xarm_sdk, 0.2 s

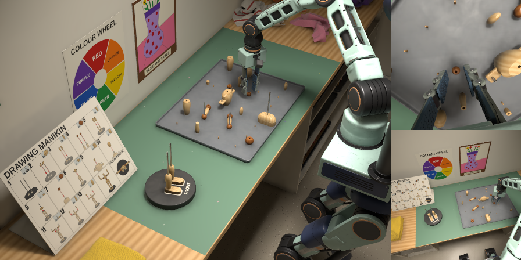R 533 -258 47, -1 0 -100, 49 87 -1, 36. Base. Camera -173 1364 1339, 38 -65 -65, -86 -51 0
arm.set_servo_cartesian([533.0, -257.7, 46.6, -179.7, -0.2, 150.6])
arm.set_gripper_position(223)
base.move(0.0, 0.0, 0.0)

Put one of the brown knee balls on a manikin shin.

arm.set_servo_cartesian([533.0, -257.7, 32.6, -180.1, 0.1, 150.5])
